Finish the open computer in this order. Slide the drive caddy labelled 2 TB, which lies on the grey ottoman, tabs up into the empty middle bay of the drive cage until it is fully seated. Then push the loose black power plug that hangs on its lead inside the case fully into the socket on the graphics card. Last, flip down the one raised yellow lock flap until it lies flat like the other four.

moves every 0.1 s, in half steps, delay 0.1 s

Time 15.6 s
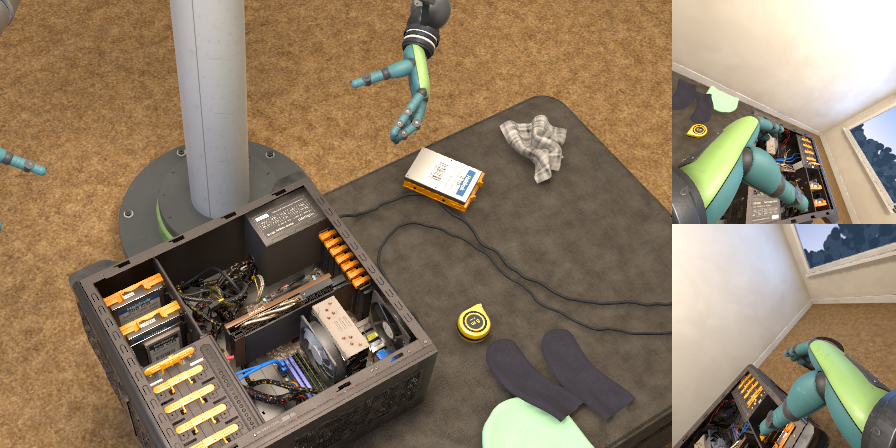C555 R386827489581544461452511413096t515488623i521606624m504606625r487607622l472604602e360822613 L533823542420526446441482579096t515512623i521394624m504394625r487393622l472396602e537809670

hold
Lt500501499i500498499
Lt500508497i500491496m500495498r500498499
Lt499515492i500484491m500490494r500492495l499495497
Lt501520487i500479485m500482487r500485490l499489492
Lt501517487i500484488m500482486r500483488l498483485
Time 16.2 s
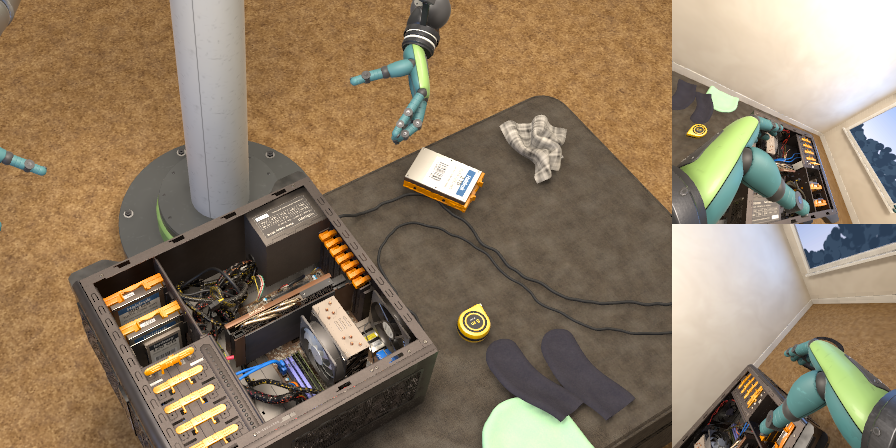C555 R386826489581544461452511413096t515488623i521606624m504606625r487607622l472604602e360822613 L533823542420526446441482579096t515523618i521385620m504387621r487388618l471393600e537809670

Lt500510491i500490490l499487488
Li500495494m500493494r500492494
Lt499501498m500497498r500494495l499496495
Lt500499500i500501501m500500501r500498499l500498498
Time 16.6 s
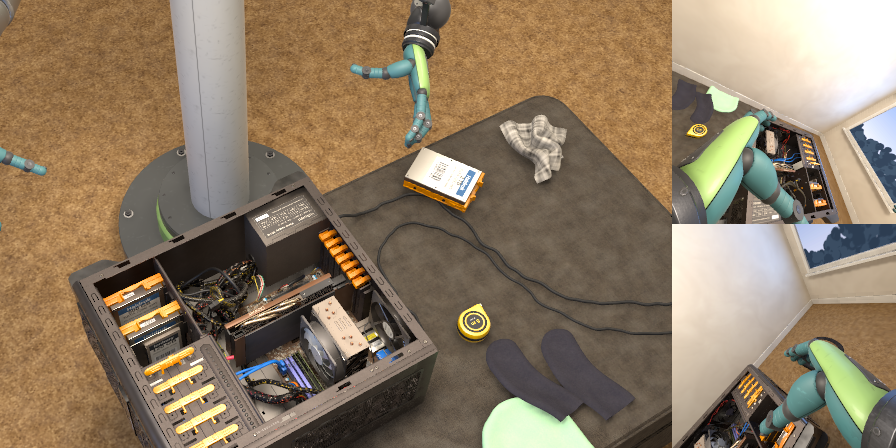C555 R386826489581544461452511413096t515488623i521606624m504606625r487607622l472604602e360822613 L533823542420526446441482579096t515536607i521371608m504370608r487372607l470378587e537809670

R504502499500498502500t500506501i500494501m500494500r500494500l500496502 L503506505502496500500t500494506i500507507m500506506r500505504l502505505
R509504497499496506500t500511501i500489501m500488500r500488500l500491504 L508516511508490499500t500490508i500508507m500508507r500505504l501503503
R512508498496492512500t500512501i500488501m500488500r500488500 L511524520512484500500t500488508i500506503m500504502r500506504l501503503
R519510497496490514500t500513500i500488500m500488500r500488500 L516532525516480499500t500500499i500504502m500502501r500502502l500501501
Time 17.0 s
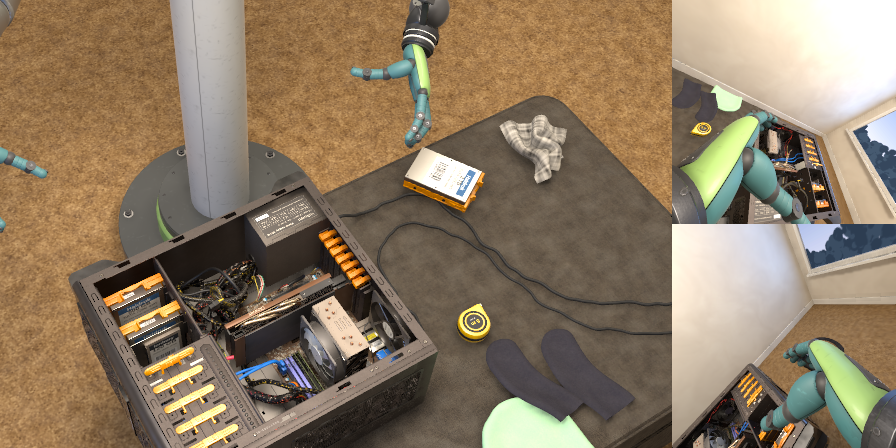C555 R388828489580547463455508411082t515498624i521595626m504596625r488596622l472597606e359822612 L535827544424529442436478573096t515527614i521378614m504377614r487376610l471381590e535808673

R521512495495488515500i500494500m500493500r500494500l501495503 L520540529518476499500t500501499i500503502m500504503r500505504l500503503
R525514494493486519500t501516500i500492500m500495500r500494500l501493503 L521546532522472500500t500502499
R527514494493484521500t500502500i500499500r500498500l500492502 L519548533525472498500t500499501e448500518
R529514495495484521500t500506500i500497500m500498500r500496500l500495501 L521546532523472498500t500498501e465494517
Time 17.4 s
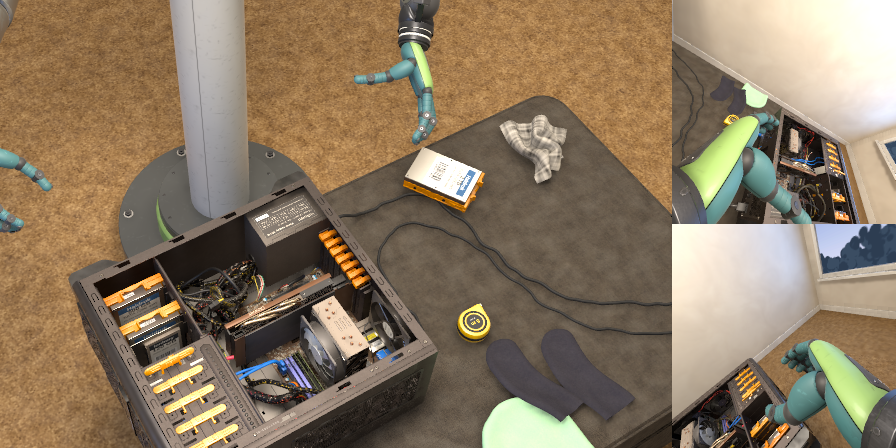C555 R393830488577555468462499407061t516512625i521586626m504588625r488588622l473590609e357821609 L539835550435538434424469557096t515528614i521381615m504380617r487380613l471384593e524808677

R530514493495484521500t501524496i500487499m500491499 L523548532522472500500t500497502i500499500e466496513
R530516493493484521500t500498500i500498500m500497500 L521548532524470500500t501484507i500509504m500506502e460502508
R529516495492482523500 L521546532525470498500t500500501i500500501m500500501e463504504
R531514495492482523500t499485501 L523546532523472498500m500499500e465504501
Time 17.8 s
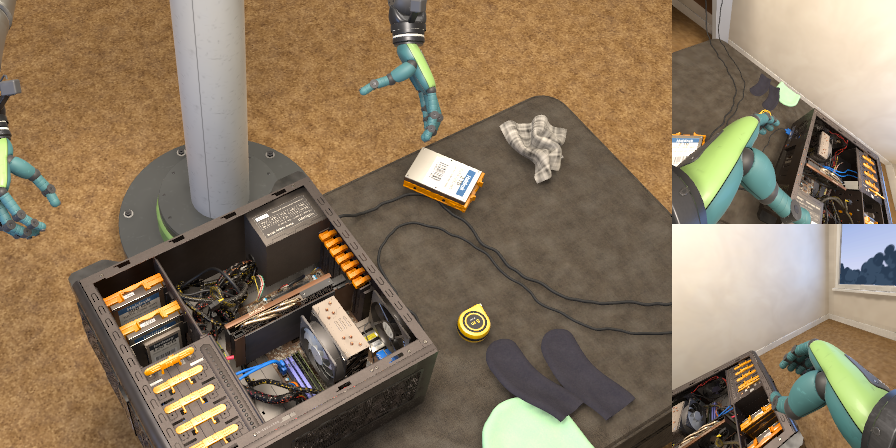C555 R399834487571566474475490404047t516519624i521580626m504583625r488585622l472587609e356819605 L545846557451550429414462532096t515519618i521385618m504383618r487381614l471384593e516808679

R529514495493484521500 L523548532523472498500m500497499e472506498
R529516495495484521500 L522548530525472498500t500503498i500499499e479508493
R530516493495484521500 L522548530525470498500e487508492
R532516493493484521500 L522548530525470498500e493508491
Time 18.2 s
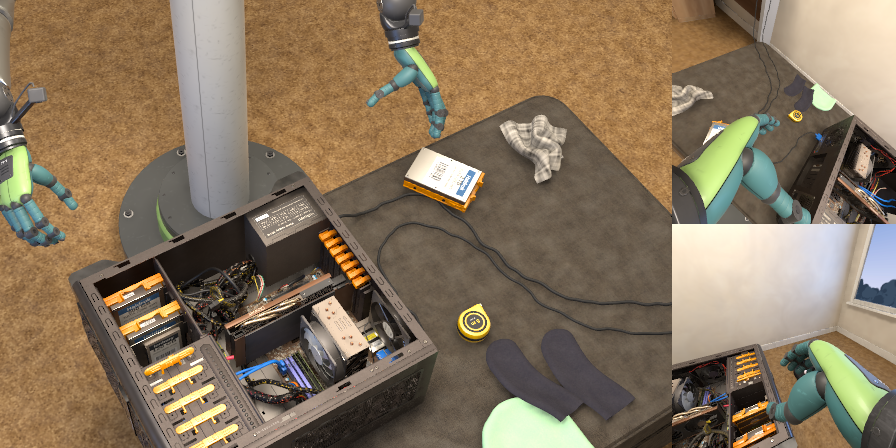C555 R405838486562576479490482402060t515509624i521584626m504584625r488585622l472587609e356818600 L550857564467563430409460506096t515525616i521381616m504381618r487381614l471384593e511809678

R531516495493484521500 L523548532525472498500e502510488
R531516495493484521500 L524548530522472500500e510510487
R531514495492484523500 L524548530522470500500e521510485
R531516495494484523500 L524548530525472498500e527510482
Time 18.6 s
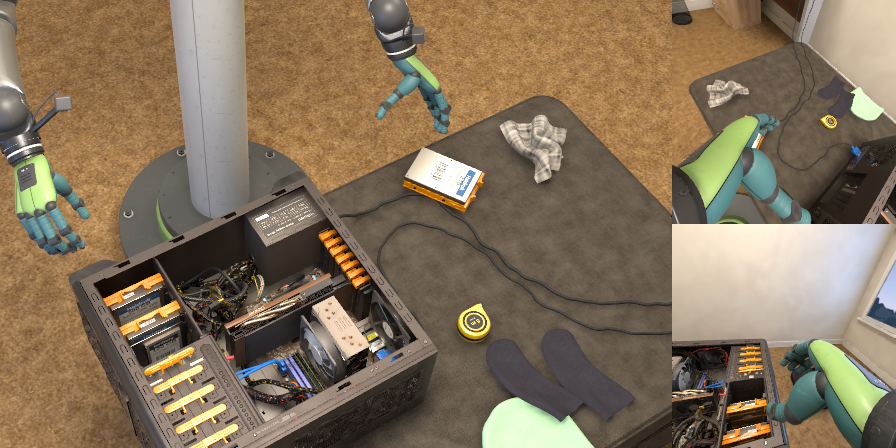C555 R412842484551584482506475403060t515509624i521584626m504584625r488585622l472587609e357818596 L556868571483575436410462478096t515525615i521381616m504381618r487381614l471384593e513811676

R531516495495484521500 L524548530525472498500e536510479
R531516495493484521500 L524548528524470500500e542510476
R529516495493484521500 L526548530524470500500e545510473
R529516495493484521500 L526548528525472498500e547510469
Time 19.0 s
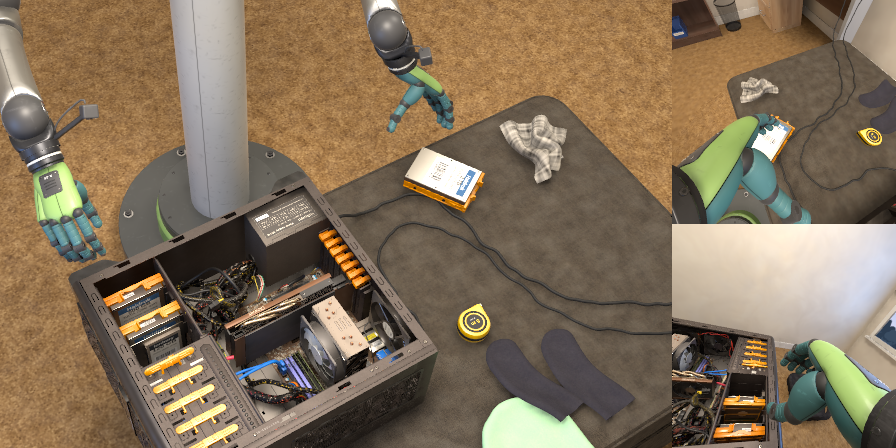C555 R418846483538591483522473406060t515509624i521584626m504584625r488585622l472587609e359817591 L562879578497586449418468452096t515525615i521381616m504381618r487381614l471384593e522813671

R529516495495484519500 L526548528525472498500e534514465
R529514497495486519500 L526548528525470498500e511522459
R525512496493486517500 L524548528522472500500e495526455
R523512498495488515500 L524548528522472500500e493526452
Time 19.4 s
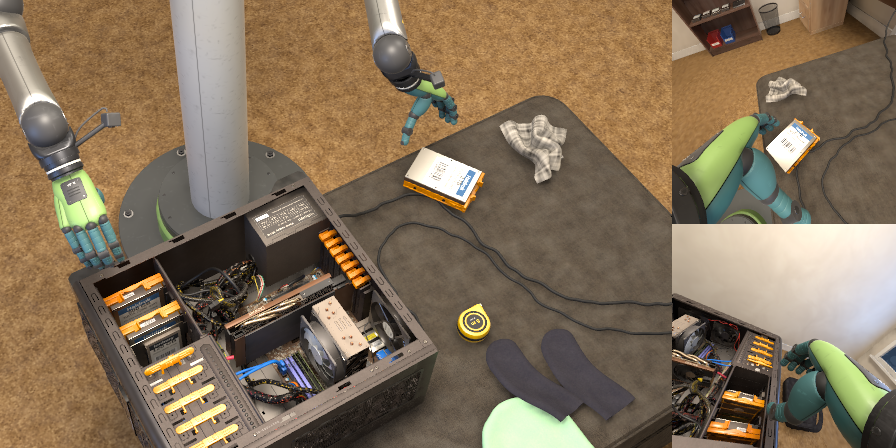C555 R424849482526595482537473411060t515509624i521584626m504584625r488585622l472587609e361816586 L568890585508593465431480431096t515525615i521381616m504381618r487381614l471384593e525817662

R519510497496490514500 L524544524523474498500e498524451
R518510499496490514500 L523540522520476499500
R516508499496492512500 L519534519516480499500
R514508498496494510500 L516530517514482498500
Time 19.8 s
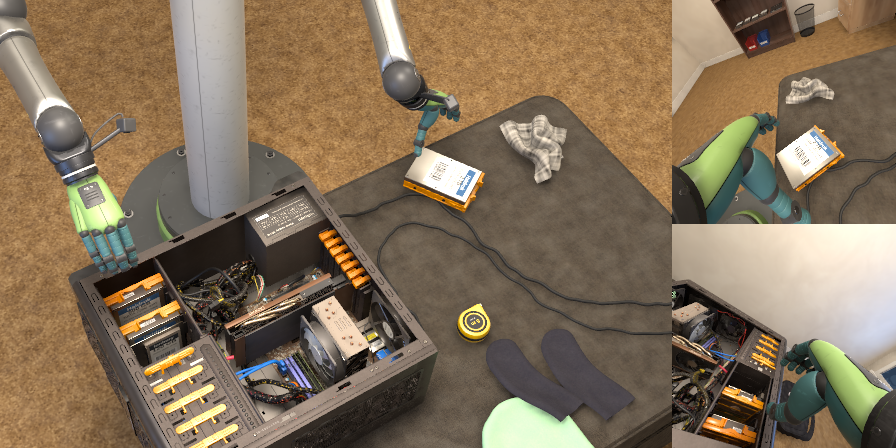C555 R428851482517597480546475415060t515509624i521584626m504584625r488585622l472587609e364816583 L573900591513597482446492416096t515525615i521381616m504381618r487381614l471384593e525822653

R511506498499494506500 L514524514512484498500
R508504499499494506500 L510520512510488500500
R504502499 L507512507506492501500
hold
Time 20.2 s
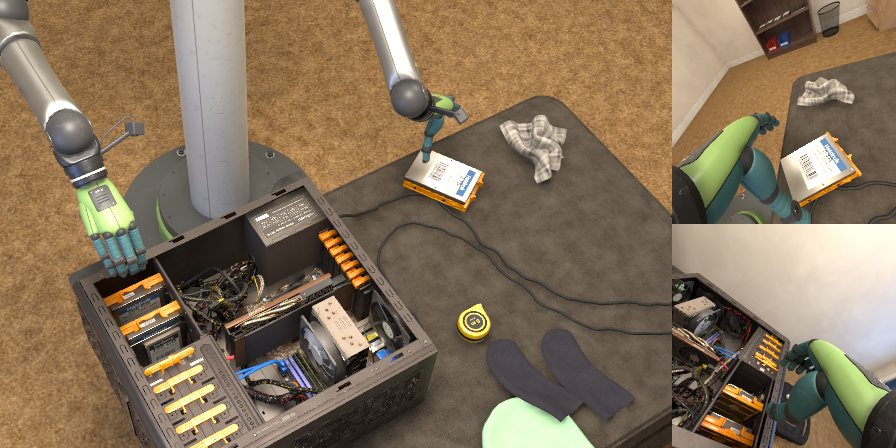C555 R430853481513597480551476418060t515509624i521584626m504584625r488585622l472587609e365815582 L575905594515598492455500411096t515525615i521381616m504381618r487381614l471384593e525824647

hold
L500504500
L504518501t500499500
L508536499
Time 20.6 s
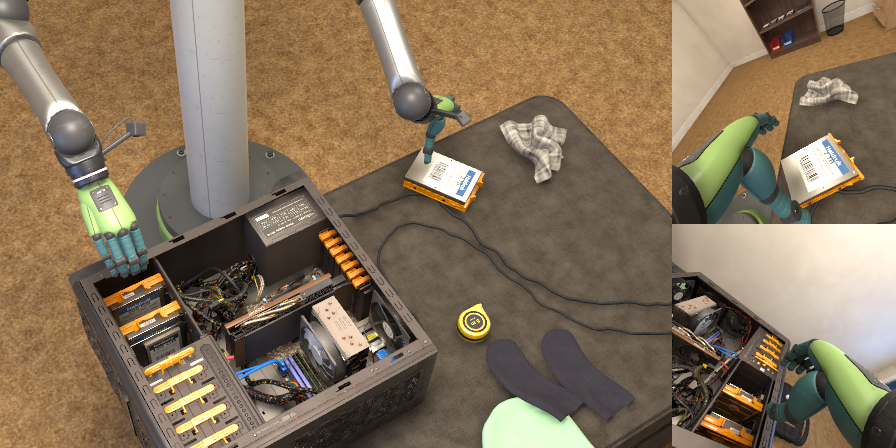C555 R430853481513597480551476418060t515509624i521584626m504584625r488585622l472587609e365815582 L576906595515599492456500410096t515525615i521381616m504381618r487381614l471384593e525824646

L512552500
L514562500
L512566500500498498500e513506456
L510566502
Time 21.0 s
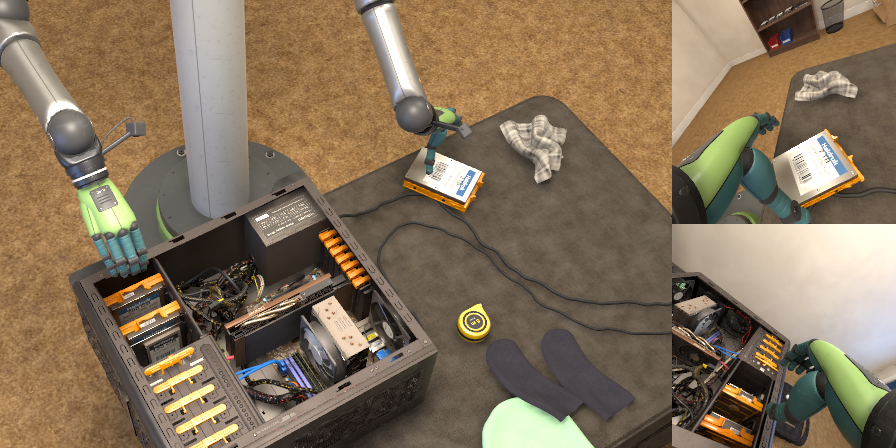C555 R430853481513597480551476418060t515509624i521584626m504584625r488585622l472587609e365815582 L578918595515599492456500410096t515524615i521381616m504381618r487381614l471384593e527826638

L508560501
L504552501
L504544501
L502536500
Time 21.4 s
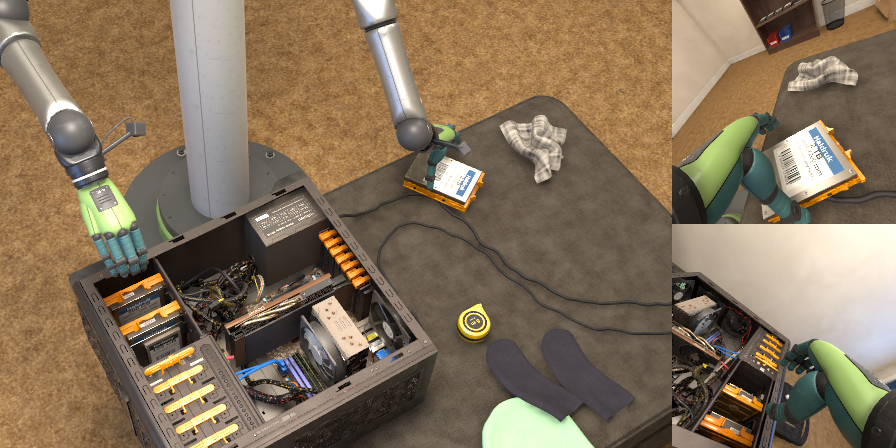C555 R430853481513597480551476418060t515509624i521584626m504584625r488585622l472587609e365815582 L580931595516598492456500410096t515524615i521381616m504381618r487381614l471384593e528826627

L502528500
L500522500
L500512500
hold
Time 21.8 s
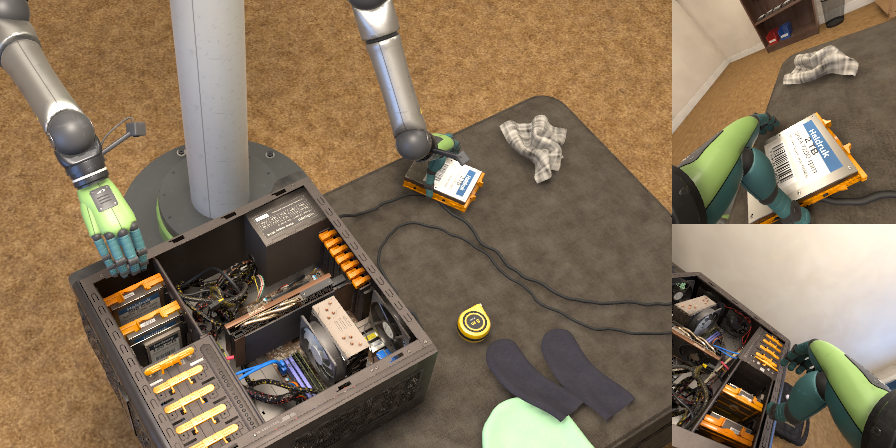C555 R430853481513597480551476418060t515509624i521584626m504584625r488585622l472587609e365815582 L580937595516598492456500410096t515524615i521381616m504381618r487381614l471384593e529826621

hold
Lt500499501i500503502m500503502r500503502l501502502
Lt500493505i500508505m500509505r500508505l501507506
Lt500489507i500512507m500512507r500512507l501511508
Li500511507m500512506r500512506l500511508
